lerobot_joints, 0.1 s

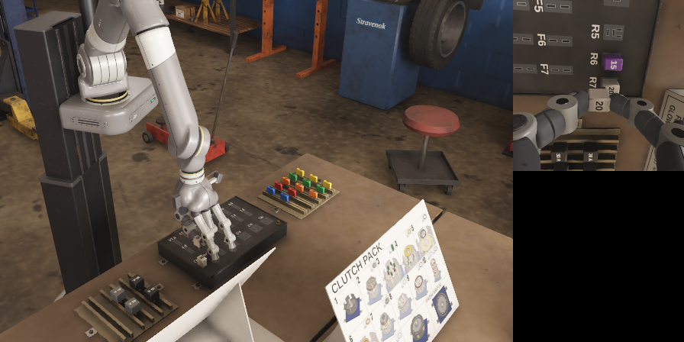R joints 42 39 5 115 -14 27 -12, 460 -300 122, 5 -3 -100, 90 -44 6, 16, tips 0 -20 175, 30 95 176, 0 19 177, -30 95 176. Torso joints 908. Base. Camera 878 -1318 983, -21 83 -52, 97 26 2
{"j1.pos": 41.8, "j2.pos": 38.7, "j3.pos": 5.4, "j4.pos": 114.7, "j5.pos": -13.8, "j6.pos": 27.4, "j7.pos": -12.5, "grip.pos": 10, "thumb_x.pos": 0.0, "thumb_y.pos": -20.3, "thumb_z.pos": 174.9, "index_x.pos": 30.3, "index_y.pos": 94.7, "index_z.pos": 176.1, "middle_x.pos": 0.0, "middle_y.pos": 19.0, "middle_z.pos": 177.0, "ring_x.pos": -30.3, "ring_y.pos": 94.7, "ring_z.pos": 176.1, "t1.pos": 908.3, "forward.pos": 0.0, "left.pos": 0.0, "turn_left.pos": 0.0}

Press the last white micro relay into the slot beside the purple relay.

{"j1.pos": 35.9, "j2.pos": 40.1, "j3.pos": 4.6, "j4.pos": 113.2, "j5.pos": -13.2, "j6.pos": 27.2, "j7.pos": -7.9, "grip.pos": 1, "thumb_x.pos": 0.0, "thumb_y.pos": 4.9, "thumb_z.pos": 163.0, "index_x.pos": 30.3, "index_y.pos": 94.5, "index_z.pos": 176.2, "middle_x.pos": 0.0, "middle_y.pos": -19.8, "middle_z.pos": 155.9, "ring_x.pos": -30.3, "ring_y.pos": 94.5, "ring_z.pos": 176.2, "t1.pos": 908.2, "forward.pos": 0.0, "left.pos": 0.0, "turn_left.pos": 0.0}
